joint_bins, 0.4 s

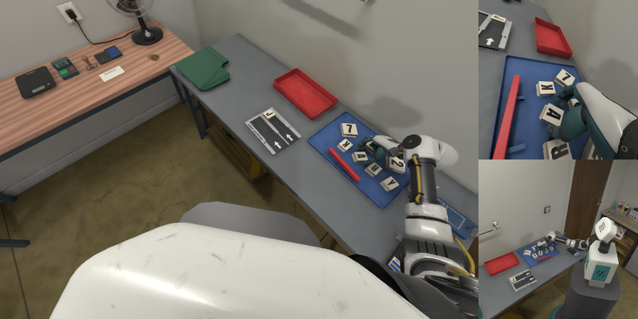R joints 15 38 80 59 -63 -20, 492 -428 35, -4 17 -98, 98 22 0, 48, tips 15 15 125, 24 79 125, 6 78 125, -10 41 66, -21 40 59. Torso joints 361. Base. Head 10 62. Camera 68 6 683, 44 9 -90, 17 -98 -1

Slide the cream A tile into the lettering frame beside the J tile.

129 125 121 127 131 122 128 128 128 128 128 128 128 128 128 128 128 128 128 128 128 128 128 128 128 128 128 128
